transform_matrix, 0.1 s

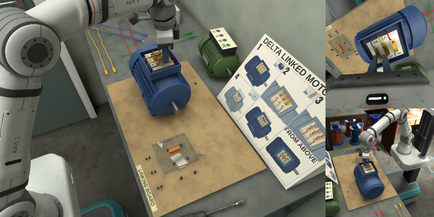R 602 273 242, 0 1 -100, 33 94 1, 14. Base. Camera 374 -309 754, 21 59 -78, 92 -39 -5
matrix: -0.943 0.334 0.000 0.602 0.334 0.943 0.006 0.273 0.002 0.006 -1.000 0.242; gripper: 0.014
base: 0.000 0.000 0.000

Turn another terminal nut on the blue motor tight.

matrix: -0.941 0.339 0.000 0.601 0.339 0.941 0.006 0.273 0.002 0.006 -1.000 0.242; gripper: 0.000
